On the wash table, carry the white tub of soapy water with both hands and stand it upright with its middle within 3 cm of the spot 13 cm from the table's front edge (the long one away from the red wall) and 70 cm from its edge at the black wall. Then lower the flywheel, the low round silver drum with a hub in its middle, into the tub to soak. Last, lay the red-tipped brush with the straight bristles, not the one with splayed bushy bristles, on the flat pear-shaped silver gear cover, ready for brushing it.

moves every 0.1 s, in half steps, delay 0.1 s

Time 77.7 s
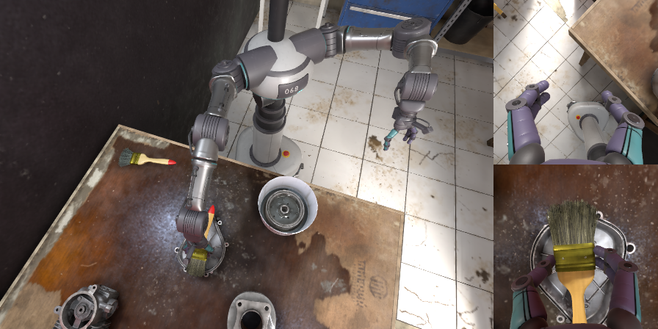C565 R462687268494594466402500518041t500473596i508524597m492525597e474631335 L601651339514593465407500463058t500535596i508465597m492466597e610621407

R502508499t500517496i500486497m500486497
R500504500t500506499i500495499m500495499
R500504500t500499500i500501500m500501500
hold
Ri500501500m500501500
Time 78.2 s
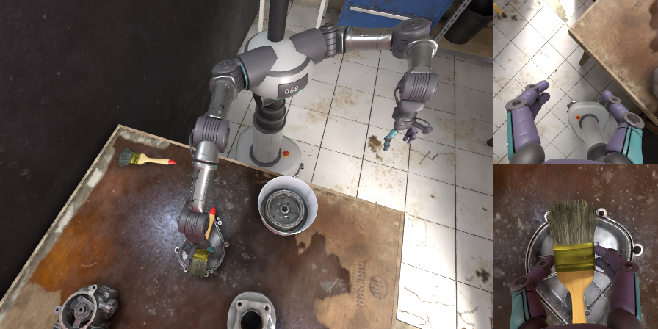C565 R462689268494594466402500518044t500471596i508526597m492526597e474633335 L601651339514593465407500463058t500535596i508465597m492466597e610621407

Rt500499500i500501500m500501500
Rt500497500i500503500m500503500
Rt500493500i500507500m500506500
Rt500493500i500509500m500508500
Rt500496500i500507500
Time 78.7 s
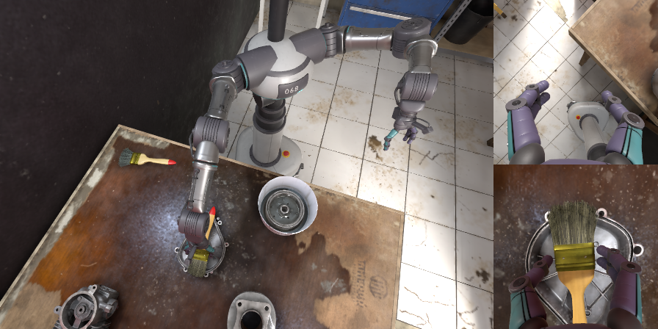C565 R462689268494594466402500518052t500467596i508530597m492530597e474633335 L601651339514593465407500463058t500535596i508465597m492466597e610621407

hold
hold
R500492500
R501482502
R500468506
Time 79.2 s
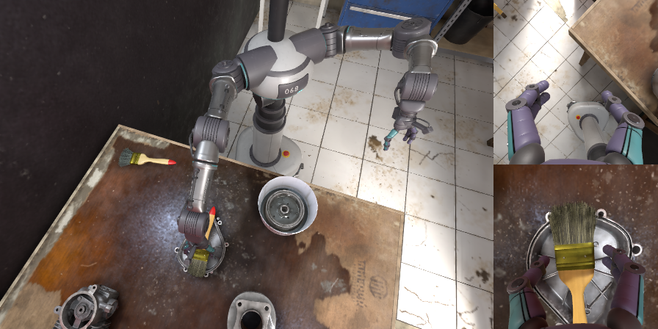C565 R462688268494594466402500518059t500464596i508535597m492535597e474633335 L601651339514593465407500463058t500535596i508465597m492466597e610621407

R502454512
R505442528498500501500
R507432546
R510428568498500501500
R512428585498500501500
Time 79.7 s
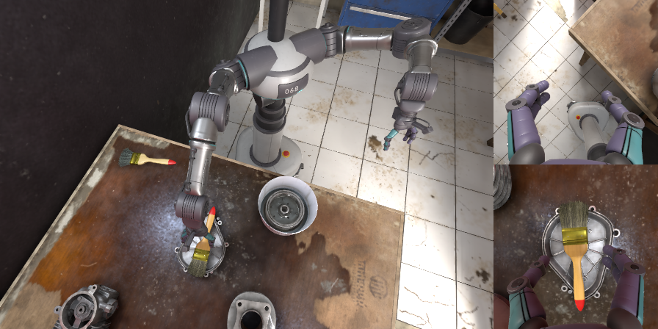C565 R463671278494593465402500518059t500464596i508535597m492535597e475611344 L601651339514593465407500463058t500535596i508465597m492466597e610621407

R512436585498500501500
R512448572498500501500
R508464550
R505476532500500500500
R501488516
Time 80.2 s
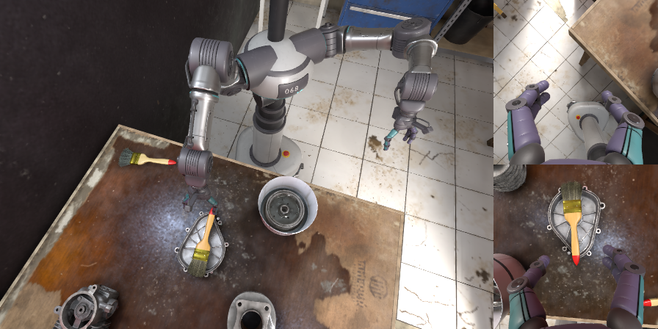C565 R466659294493593463402500518059t500464596i508535597m492535597e477596359 L601651339514593465407500463058t500535596i508465597m492466597e610621407

hold
hold
hold
hold
hold
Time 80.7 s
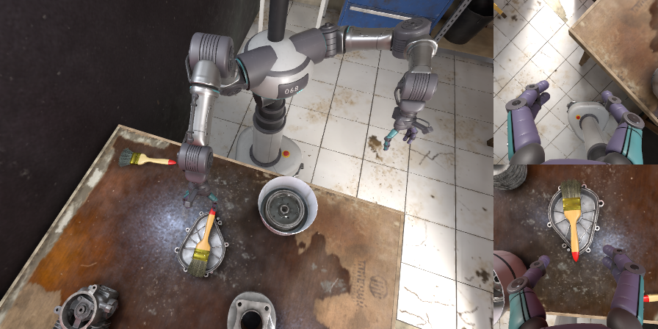C565 R466658295493593463402500518059t500464596i508535597m492535597e478594361 L601651339514593465407500463058t500535596i508465597m492466597e610621407

R501500497
hold
R500500500
hold
hold
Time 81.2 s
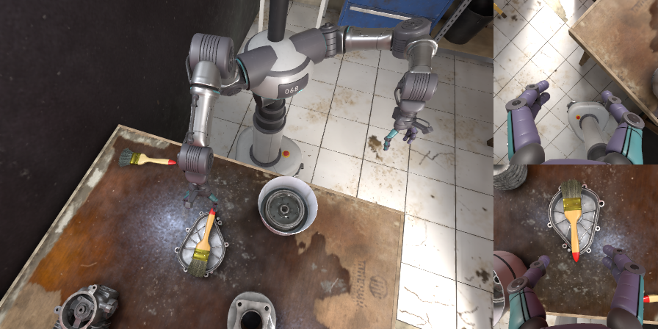C565 R466658295493593463402500518059t500464596i508535597m492535597e478595360 L601651339514593465407500463058t500535596i508465597m492466597e610621407

hold
hold
hold
hold
hold
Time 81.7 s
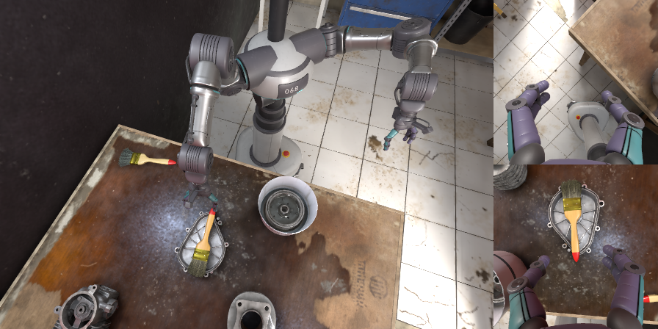C565 R466658295493593463402500518059t500464596i508535597m492535597e478595360 L601651339514593465407500463058t500535596i508465597m492466597e610621407

hold
hold
hold
hold
hold
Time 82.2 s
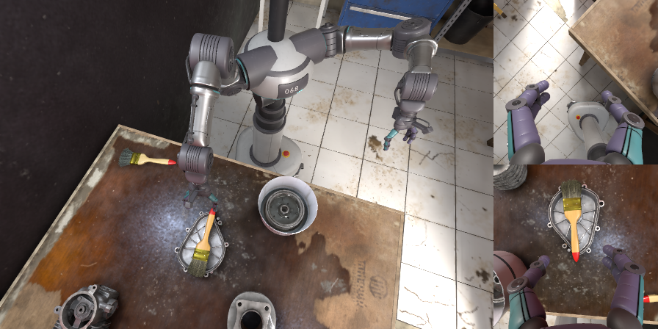C565 R466658295493593463402500518059t500464596i508535597m492535597e478595360 L601651339514593465407500463058t500535596i508465597m492466597e610621407

hold
hold
hold
hold
hold
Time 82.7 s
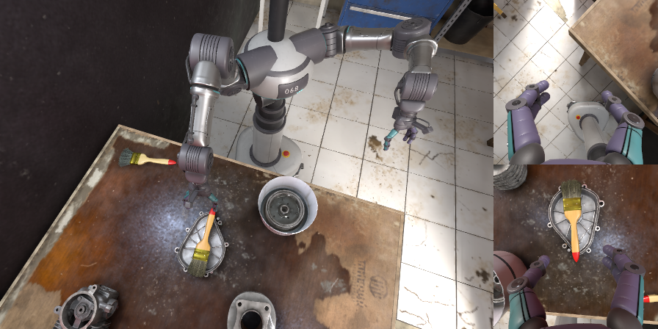C565 R466658295493593463402500518059t500464596i508535597m492535597e478595360 L601651339514593465407500463058t500535596i508465597m492466597e610621407

done
